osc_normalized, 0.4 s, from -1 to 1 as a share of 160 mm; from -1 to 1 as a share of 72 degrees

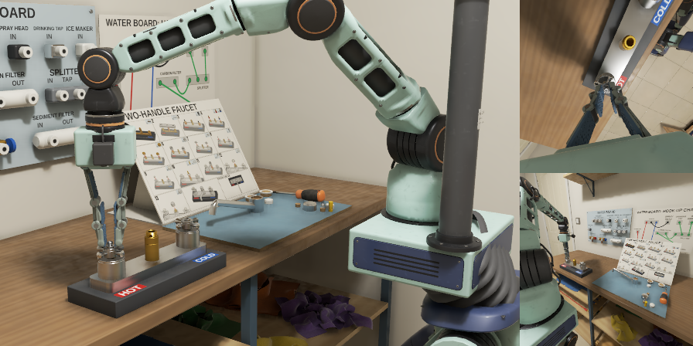R 416 437 124, 0 0 -100, -76 -65 0, 15. Base. Camera -403 1182 467, 55 -81 -21, -82 -57 1

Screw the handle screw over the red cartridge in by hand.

[-0.002, 0.003, 0.006, -0.002, -0.003, 0.652, 0.79, 0.000, 0.000, 0.000]
